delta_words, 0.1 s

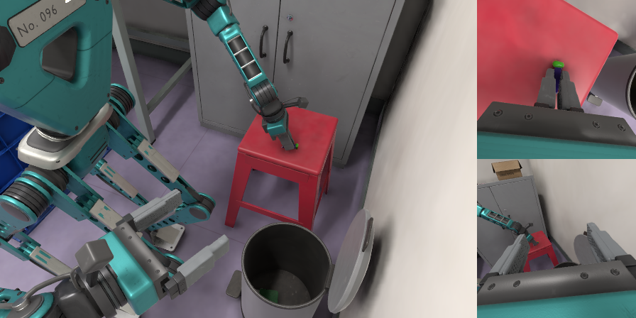R -61 416 246, 73 7 68, 68 -4 -73, 94. L 156 787 747, 42 91 -5, -11 0 -99, 11. Camera 1244, 0 75 66, 100 0 0

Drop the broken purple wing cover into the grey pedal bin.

R right 0 L down 2 near 1 tipaway 0 close 3
